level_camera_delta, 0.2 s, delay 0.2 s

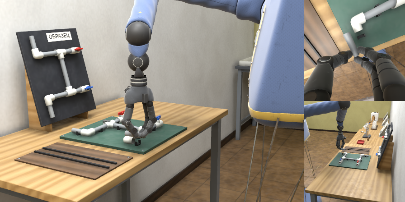R -51 441 1455, -1 100 0, 85 0 53, 7, tips 0 -16 176, 15 17 179, -15 9 175. Base. Camera 514, 0 22 98, 100 1 0

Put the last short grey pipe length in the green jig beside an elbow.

R533516522500501499493t500508497i500487495m500500500 B500500500
